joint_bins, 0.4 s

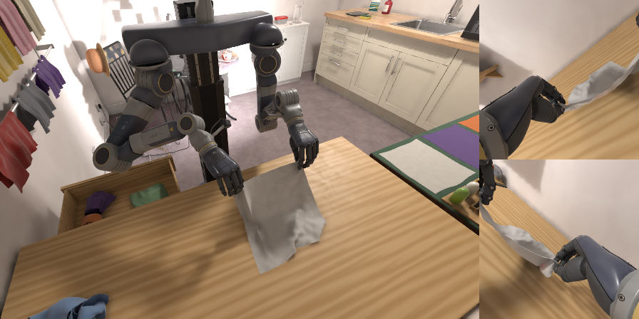R joints 56 51 -94 128 12 -70 52, 454 -78 922, 33 15 -93, 90 25 35, 0, tips 16 43 122, 21 56 125, 4 54 124, -13 52 122, -28 53 109. L joints 72 5 -78 133 4 -75 5, 447 160 920, 35 -8 -93, -93 7 -36, 0, tips 14 -43 123, 21 -55 125, 4 -54 124, -13 -50 122, -28 -52 110. Torso joints 530. Base. Camera 879 -232 1449, -69 27 -67, 39 92 -3

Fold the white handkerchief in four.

118 138 144 135 147 110 129 1 128 128 128 128 128 128 128 128 128 128 128 128 128 128 128 102 168 141 135 140 104 167 0 128 128 128 128 128 128 128 128 128 128 128 128 128 128 128 128 128 128 128
